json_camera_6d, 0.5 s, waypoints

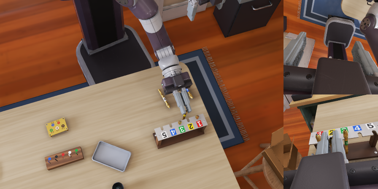R 151 52 1135, 31 93 -20, -95 29 -13, 10. L 205 -275 1079, 0 39 92, -90 41 -18, 94. Camera 1179, 0 -39 -92
{"right": {"position": [0.151, 0.052, 1.135], "rotation": [0.058, -0.231, -0.971, -0.948, 0.292, -0.126], "gripper": 0.010}, "left": {"position": [0.205, -0.275, 1.079], "rotation": [0.445, 0.825, -0.348, -0.895, 0.408, -0.178], "gripper": 0.094}}

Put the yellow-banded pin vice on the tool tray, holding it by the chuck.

{"right": {"position": [0.105, 0.049, 1.106], "rotation": [0.412, -0.046, -0.910, -0.842, 0.362, -0.399], "gripper": 0.000}, "left": {"position": [0.205, -0.275, 1.079], "rotation": [0.445, 0.825, -0.347, -0.895, 0.408, -0.178], "gripper": 0.094}}
